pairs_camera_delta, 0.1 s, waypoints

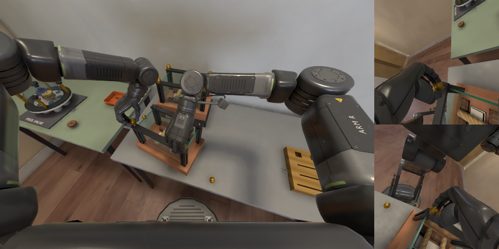R -12 78 473, 0 62 78, -42 71 -56, 17, tips 16 29 124, 21 61 125, 4 62 126, -12 56 122, -28 58 109. L -235 -21 554, 4 73 68, 97 -20 16, 17, tips 15 -29 124, 21 -60 125, 4 -62 125, -12 -55 122, -28 -57 109. Base. Head 0 51. Camera 654, 0 -62 -79

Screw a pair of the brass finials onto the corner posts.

R: position x=+1 y=-1 z=+0 grip=-14 thumb thumb_x=+0 thumb_y=+12 thumb_z=-3 index index_x=+0 index_y=-7 index_z=-2 middle middle_x=+1 middle_y=-7 middle_z=-3 ring ring_x=+0 ring_y=+0 ring_z=+0 | L: position x=+0 y=+1 z=+4 grip=-14 thumb thumb_x=+2 thumb_y=-13 thumb_z=-3 index index_x=-1 index_y=+8 index_z=-3 middle middle_x=+0 middle_y=+6 middle_z=-3 | base forward=+0 left=+0 turn_left=+0.0 | head pan=+0.1 tilt=+0.0
